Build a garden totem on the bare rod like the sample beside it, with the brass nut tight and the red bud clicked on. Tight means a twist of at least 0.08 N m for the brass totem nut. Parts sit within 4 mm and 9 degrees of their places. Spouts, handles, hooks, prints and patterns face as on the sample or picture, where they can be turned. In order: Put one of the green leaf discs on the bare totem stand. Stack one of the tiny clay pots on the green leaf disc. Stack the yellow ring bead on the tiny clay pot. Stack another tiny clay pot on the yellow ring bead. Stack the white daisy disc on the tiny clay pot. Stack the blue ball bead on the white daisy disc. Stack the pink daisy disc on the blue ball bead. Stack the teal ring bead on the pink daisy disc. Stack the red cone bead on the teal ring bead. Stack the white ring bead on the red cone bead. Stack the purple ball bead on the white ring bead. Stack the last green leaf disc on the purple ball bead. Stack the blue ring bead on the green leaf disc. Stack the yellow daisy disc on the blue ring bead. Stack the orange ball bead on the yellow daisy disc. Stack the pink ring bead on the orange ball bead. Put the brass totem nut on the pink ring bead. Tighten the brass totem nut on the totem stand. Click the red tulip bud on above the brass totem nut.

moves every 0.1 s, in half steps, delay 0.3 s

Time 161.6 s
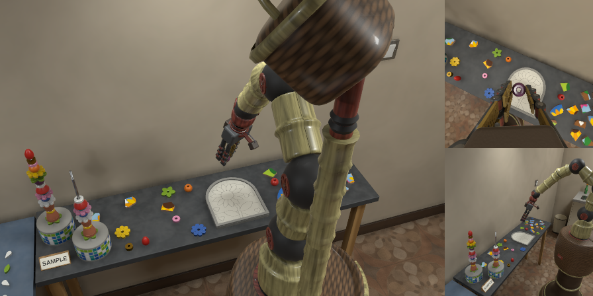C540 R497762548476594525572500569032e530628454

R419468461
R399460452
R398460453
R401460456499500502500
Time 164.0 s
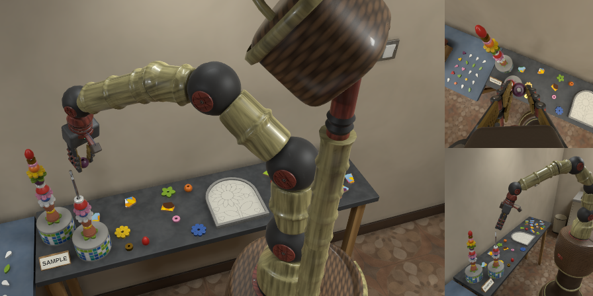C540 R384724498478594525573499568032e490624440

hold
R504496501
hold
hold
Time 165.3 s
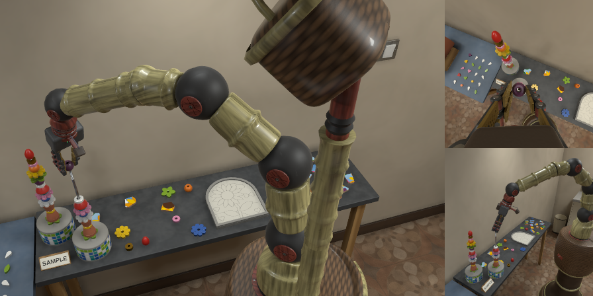C540 R379724496477594525573500568032e487625440

R501498498
R501502498
R502504501
R502506501
R503504500
R503504500
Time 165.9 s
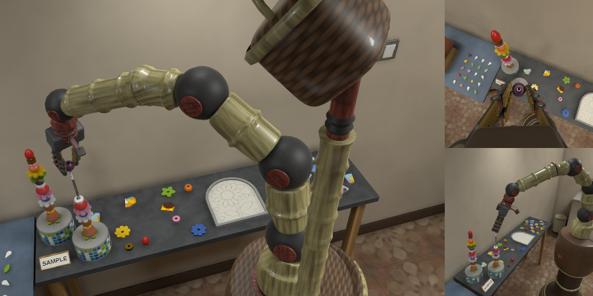C540 R378725496477594525573500568032e486626440

R503504500
R504506501
R504506501
R503502500
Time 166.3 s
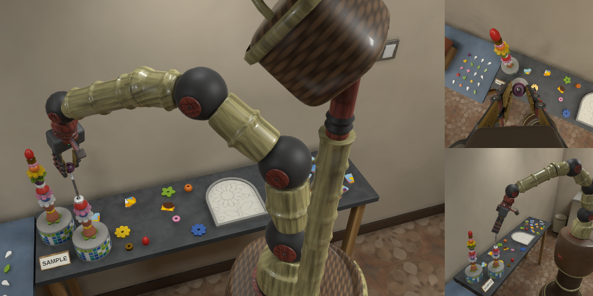C540 R378726496477594525573500568032e486626440

hold
hold
R503522500
R504550501
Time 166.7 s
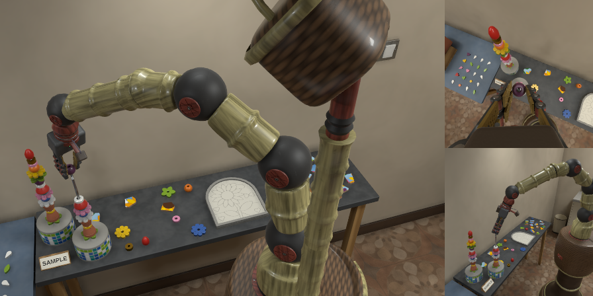C540 R379728496477594525573500568032e486626440

R503576503
R502584501
R503582500
R503568500
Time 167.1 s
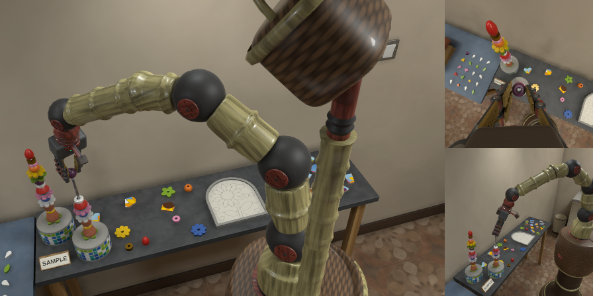C540 R379733496477594525573500568032e484628441

R503550500
R503532500
R503514500
R503502500500500500515
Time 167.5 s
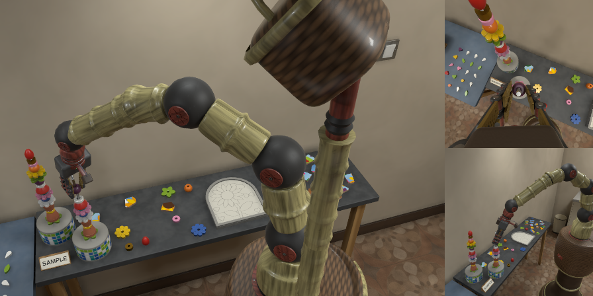C540 R378752496477594525573500568032e478635444

hold
hold
hold
hold
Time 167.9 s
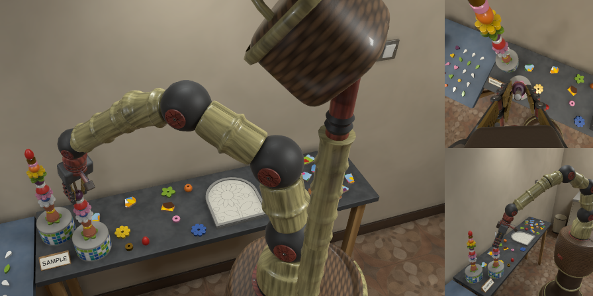C540 R378756496477594525574500568032e478636444

hold
hold
hold
R521488482
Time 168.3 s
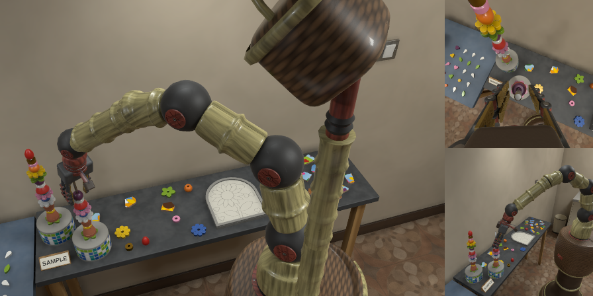C540 R378755496477594525574500568047e478636444

R537480463
R551472451
R556476454498500499519
R568494474497500497500
R577516501495500496500
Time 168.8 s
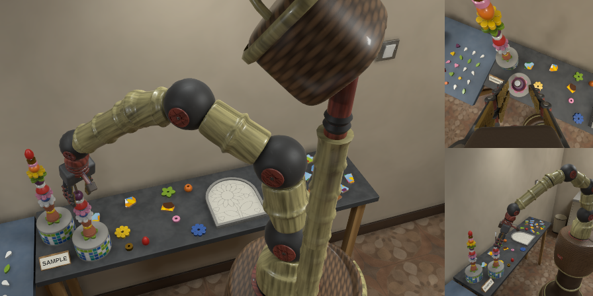C540 R382754492477594525573500568047e481633441

R581538529494500495500
R577548552494500495500
R566554568495500496500
R556556576495502496500
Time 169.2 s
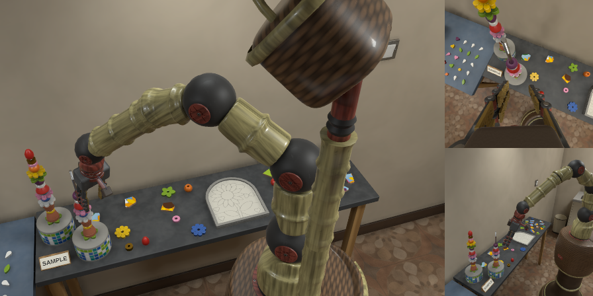C540 R396753486478594524573500568049e491627438

R545556582497504495500
R538554587498504496500
R534554588498504496500
R534552588498506499500
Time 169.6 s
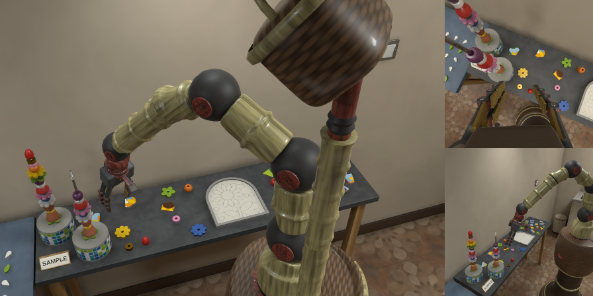C540 R411766502481596520574501567066e491632448

R536552587498506499500
R537552585500506497500
R535552584500506497500
R535554584498506499500
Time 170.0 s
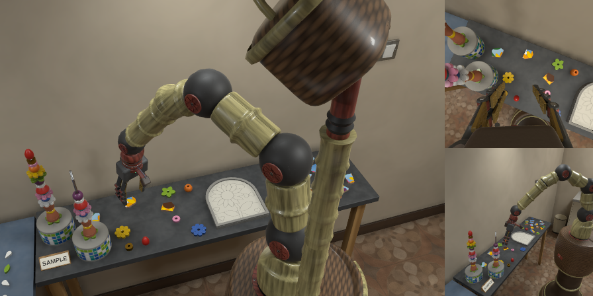C540 R417777518484597518576501565066e488637458

R538556584500506500500
R540556582501506498500
R539556580501506498500
R538556575501504498500
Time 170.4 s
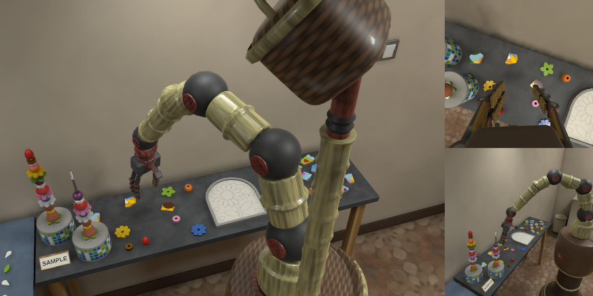C540 R425789537486598516578501562066e486647472

R537558567500504497500
R532554557498504499500
R524542539500504500500
R516530522
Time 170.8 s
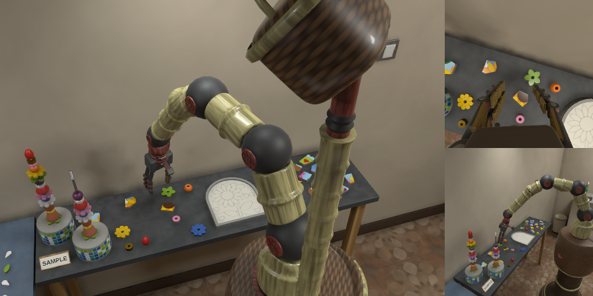C540 R434804556488598516581500559066e487662488

R506514505503502500500
hold
R500496497
hold
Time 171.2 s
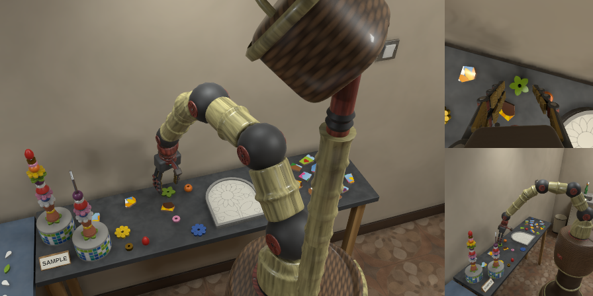C540 R439813564489598515582501557066e487669493

hold
hold
R500496497
R498496496
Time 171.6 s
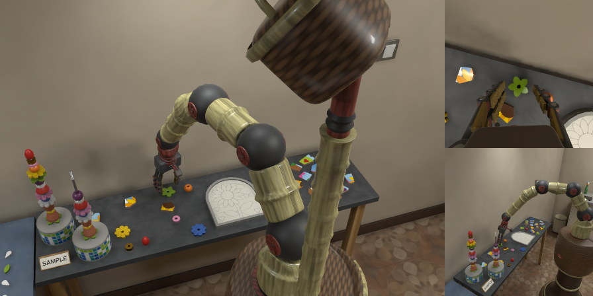C540 R439814564489598516583500556066e487669493

hold
hold
hold
R500508494500498500500
R497520495
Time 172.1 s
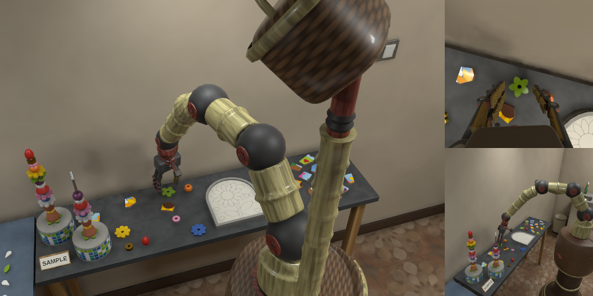C540 R438814564489598516583500556066e487669493

R498526496
R498520499500500500495
R500516497
R501510498
R503504497
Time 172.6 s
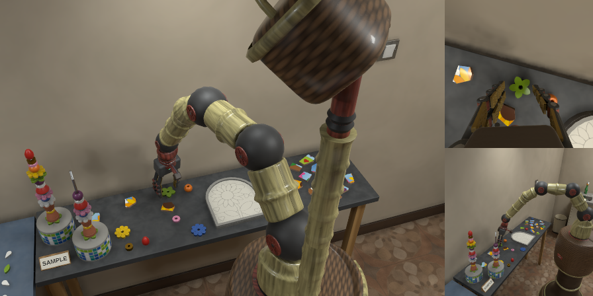C540 R438818563489598515582500557066e486672494

hold
hold
R501496498500500500482
hold
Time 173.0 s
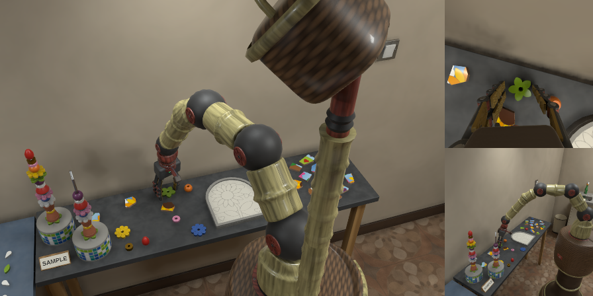C540 R438821563489598515582500557062e485675495

hold
hold
hold
hold
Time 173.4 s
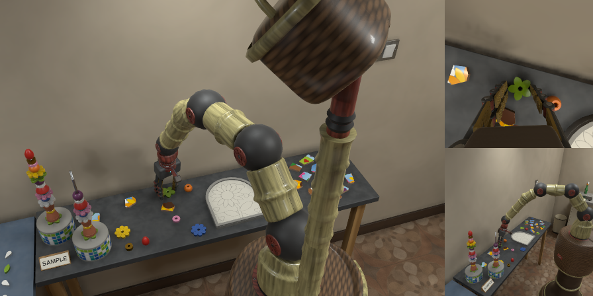C540 R438821563489598515582500557053e485675495

hold
hold
R500476494
R494452489500498500500
R477430472
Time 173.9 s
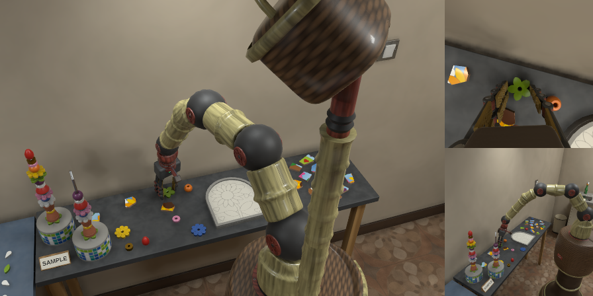C540 R438821563489598515582500557052e485675495

R463422454500498500500
R454416444501496498500
R451412441
R453410441500498500500
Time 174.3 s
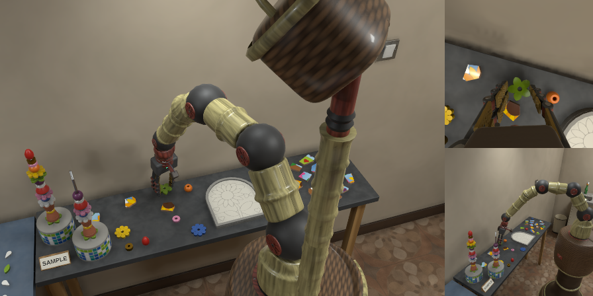C540 R433809558489598515581500558052e485665489

R457408443499498502500
R458406445499496502500
R458404448
R460402449498496499500
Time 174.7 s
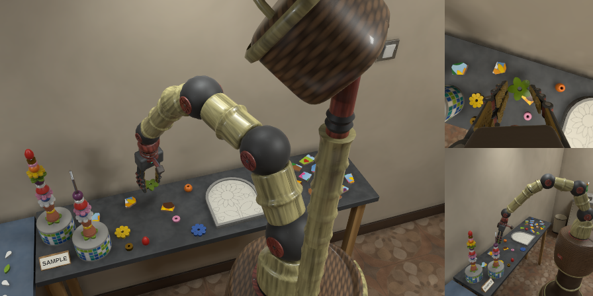C540 R424793547489598516580499560052e484655480

R464400450498496499500
R464398453
R464398453499496502500
R466398451
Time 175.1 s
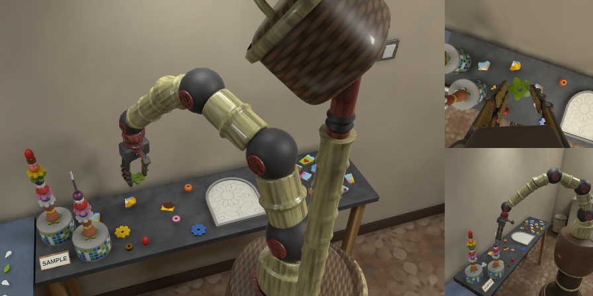C540 R415774536488598515578500562052e485643470

R463398451500496500500
R461400450498496499500
R457402449498496499500
R452408445
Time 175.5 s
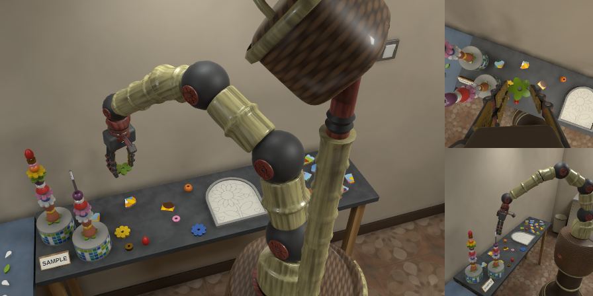C540 R407750525488598515577500564052e488632458

R446416440500498500500
R440426435499496502500
R436438431
R434458432
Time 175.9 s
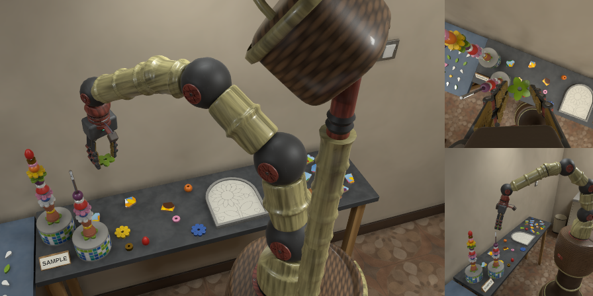C540 R396731514488598515575499566052e488626450

R438478438500498500500
R453498454
R473512471
R489510488500498503500
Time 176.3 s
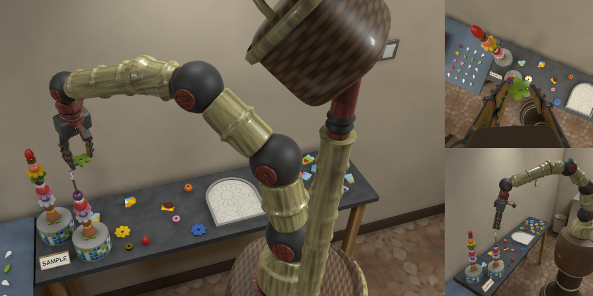C540 R384722501488598514574500567052e484626446

hold
hold
R504496501
hold
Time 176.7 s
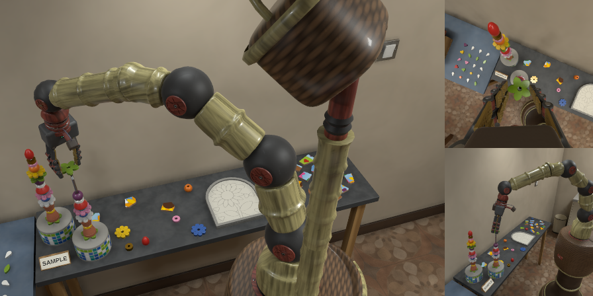C540 R378725496487598514573499568052e479628445

hold
R503498503
hold
hold
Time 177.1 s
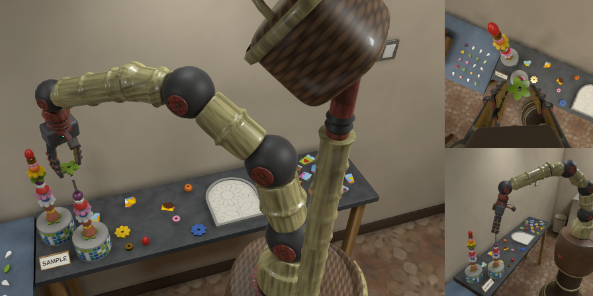C540 R378724496487598514573500568052e480628445

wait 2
R501498498
R501500498
R504502498
R504504498
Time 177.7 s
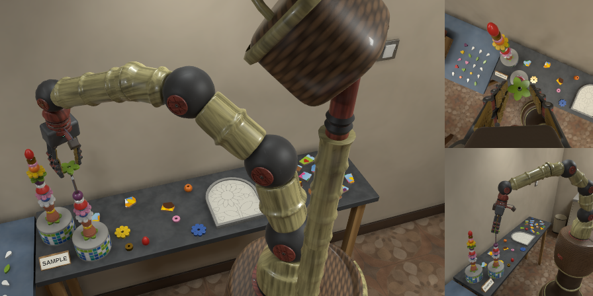C540 R378725496487598514573500568052e480628445

R503504500
R503504500
R503504500
R503504500
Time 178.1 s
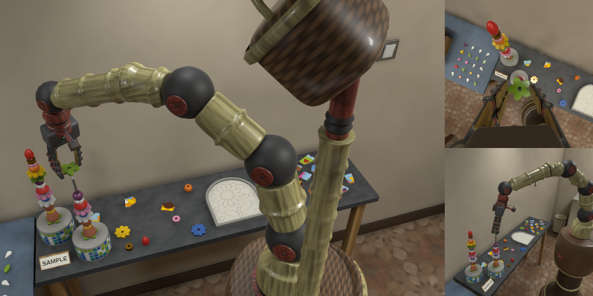C540 R378726496487598514573500568052e479628445

R503504500
R504506501
hold
R503500500
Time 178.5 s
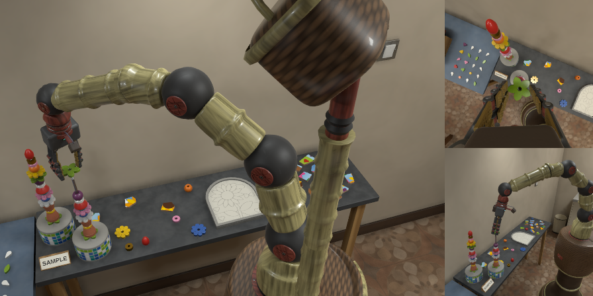C540 R378727496487598514573500568052e479629445

hold
hold
R503514500500494500500
R503532500500486500500
R504538501499478502500
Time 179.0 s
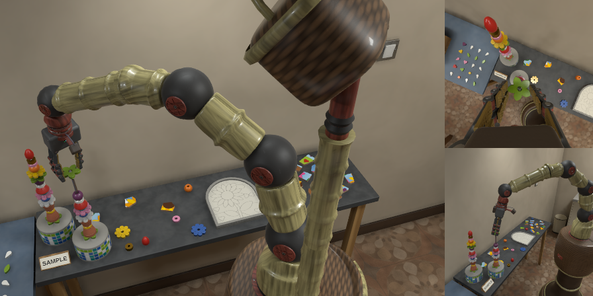C540 R378729496487598514573500568052e479629445

R503530503499472502500
R504526501500470500500
R506528500500470500500
R504526498500470500500
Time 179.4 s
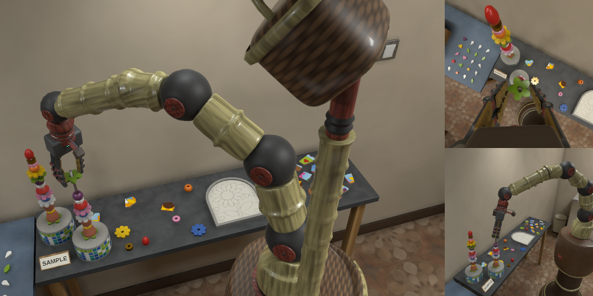C540 R378735496485598512565500576052e478631446

R503526500500470500500
R503524503500472500500
R504526501500478500500
R503526500502486501500
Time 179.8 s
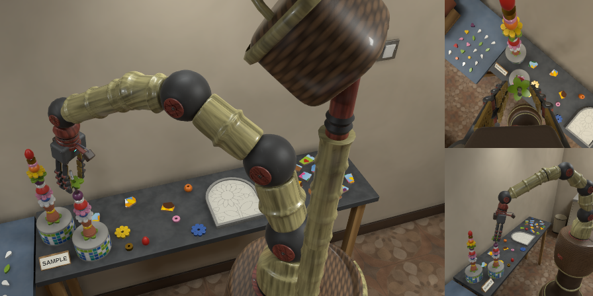C540 R378742496483598509546500589052e477633448

R504524498502492501500
R504514498500496500500
R501502498500498500515
hold
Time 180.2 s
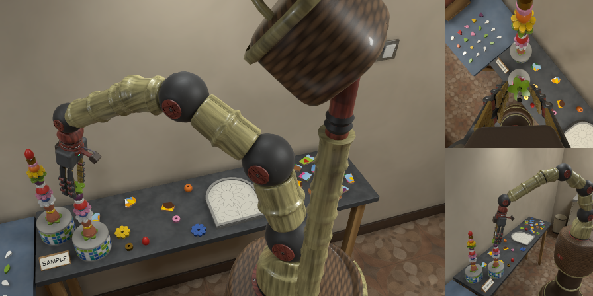C540 R378747496482598507533500594052e476634449

hold
hold
hold
R503496500
